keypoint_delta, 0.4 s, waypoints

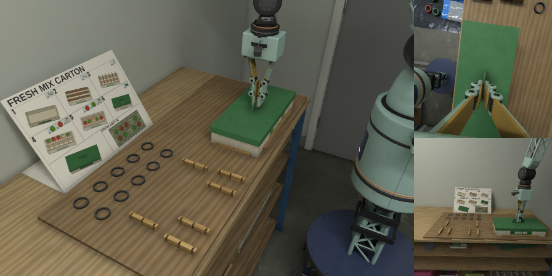R 183 580 1058, 0 100 -1, -87 0 49, 5. Base. Camera 695, 0 58 82, 100 -1 0

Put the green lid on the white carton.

R500501500518500490482500510 B500500500
